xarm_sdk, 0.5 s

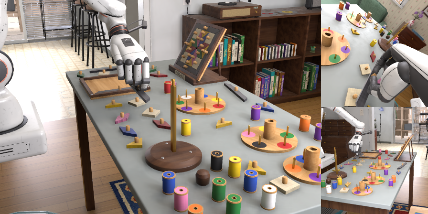R 510 -16 831, 2 -7 -100, 4 -100 7, 0, tips 25 51 154, 26 79 157, 9 63 89, -14 60 80, -31 60 72. Base. Camera 98 -1131 1246, 37 85 -37, 91 -41 -1
arm.set_servo_cartesian([509.7, -16.2, 831.2, 176.1, -0.9, 2.6])
arm.set_gripper_position(0)
arm.move_thumb(24.7, 50.5, 154.0)
arm.move_index(26.3, 78.5, 156.5)
arm.move_middle(9.4, 63.0, 89.1)
arm.move_ring(-14.4, 60.3, 79.9)
arm.move_little(-31.3, 59.7, 72.3)
base.move(0.0, 0.0, 0.0)

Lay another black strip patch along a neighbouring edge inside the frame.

arm.set_servo_cartesian([469.4, 104.6, 830.9, 177.1, -0.4, 3.0])
arm.set_gripper_position(1)
arm.move_thumb(25.5, 55.9, 152.0)
arm.move_index(27.3, 72.7, 153.6)
arm.move_middle(9.4, 63.0, 89.0)
arm.move_ring(-14.7, 60.6, 79.7)
arm.move_little(-30.4, 58.9, 72.9)
